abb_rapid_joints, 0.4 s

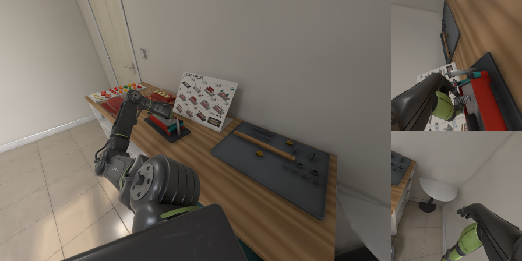R joints 155 72 -91 123 -68 107 -126, 279 -285 366, 0 0 -100, 100 0 0, 96, tips 15 -12 123, 21 106 124, 4 106 125, -13 107 122, -28 104 102. L joints 131 137 -83 81 96 -85 -112, 116 747 102, 41 58 -70, -79 61 4, 7, tips 16 -30 124, 16 -60 125, 6 -45 63, -10 -43 56, -22 -41 51. Torso joints 395. Base. Head 71 37. Camera 47 83 498, 26 75 -61, 94 -33 0
T_ROB_R: MoveAbsJ [155.4,72.0,-90.8,122.7,-67.8,107.0,-126.1], vmax, fine, tool0;
T_ROB_R: g_MoveTo 96.0;
T_ROB_R: Set_thumb [15.0,-12.1,123.1];
T_ROB_R: Set_index [21.1,105.7,124.2];
T_ROB_R: Set_middle [4.0,106.3,125.3];
T_ROB_R: Set_ring [-12.5,106.7,121.6];
T_ROB_R: Set_little [-28.1,104.4,102.2];
T_ROB_L: MoveAbsJ [130.7,136.6,-83.1,80.7,96.4,-84.7,-112.4], vmax, fine, tool0;
T_ROB_L: g_MoveTo 7.1;
T_ROB_L: Set_thumb [15.5,-30.5,124.1];
T_ROB_L: Set_index [15.5,-60.4,125.1];
T_ROB_L: Set_middle [6.5,-44.7,62.8];
T_ROB_L: Set_ring [-10.4,-43.0,55.8];
T_ROB_L: Set_little [-21.8,-41.4,51.0];
Set_torso [395.0];
Set_base [0.0,0.0,0.0];
Set_head [70.9,37.2];

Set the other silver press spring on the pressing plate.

T_ROB_L: MoveAbsJ [131.3,137.1,-84.0,80.5,96.2,-84.1,-113.1], vmax, fine, tool0;
T_ROB_L: g_MoveTo 0.0;
T_ROB_L: Set_thumb [16.4,-43.5,120.8];
T_ROB_L: Set_index [17.5,-46.7,120.3];
T_ROB_L: Set_middle [6.4,-44.8,62.7];
T_ROB_L: Set_ring [-10.6,-43.3,55.6];
T_ROB_L: Set_little [-21.3,-41.1,51.7];
Set_base [0.1,0.0,0.0];
